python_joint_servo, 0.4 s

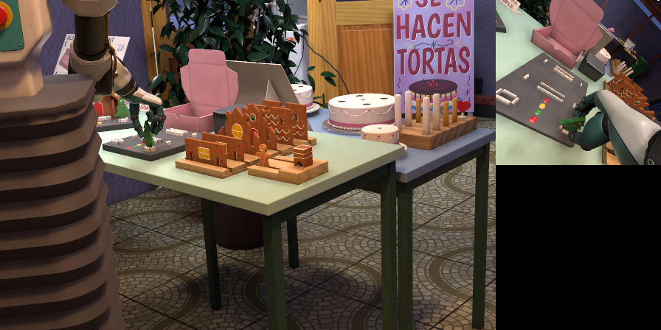R joints 38 -8 43 -42 -64 72, 623 -226 77, 4 0 -100, 59 -81 2, 25, tips 15 27 124, 24 66 125, 6 67 125, -9 40 64, -21 39 57. Torso joints 454. Base. Camera -1335 -313 536, 95 -9 -29, -11 -99 -7
arm.servo_j([0.666, -0.143, 0.756, -0.739, -1.114, 1.254])
arm.gripper.move(0.025)
arm.move_thumb(0.015, 0.027, 0.124)
arm.move_index(0.024, 0.066, 0.125)
arm.move_middle(0.006, 0.067, 0.125)
arm.move_ring(-0.009, 0.040, 0.064)
arm.move_little(-0.021, 0.039, 0.057)
torso.move(0.454)
base.move(0.000, 0.000, 0.000)

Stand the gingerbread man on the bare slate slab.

arm.servo_j([0.655, -0.147, 0.827, -0.725, -1.160, 1.211])
arm.gripper.move(0.031)
arm.move_thumb(0.015, 0.024, 0.124)
arm.move_index(0.024, 0.069, 0.125)
arm.move_middle(0.007, 0.070, 0.125)
arm.move_ring(-0.010, 0.040, 0.066)
arm.move_little(-0.021, 0.039, 0.059)
